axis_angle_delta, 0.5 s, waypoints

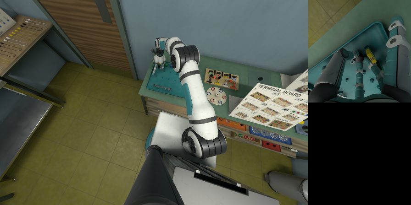R 661 350 20, 0 0 -100, 3 -100 0, 18, tips 0 -16 147, 101 -33 139, 10 14 147, -10 14 147, -99 -32 141. Base. Camera -3 205 817, 35 10 -93, 28 -96 0

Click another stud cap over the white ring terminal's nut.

position: 0.0 0.0 3.8; gripper: 0.3; thumb: 0.0 0.7 -0.3; index: -0.2 0.1 0.1; middle: -0.4 -0.5 -0.3; ring: 0.4 -0.5 -0.3; little: 0.0 0.0 -0.1
base: 0.0 0.0 0.0
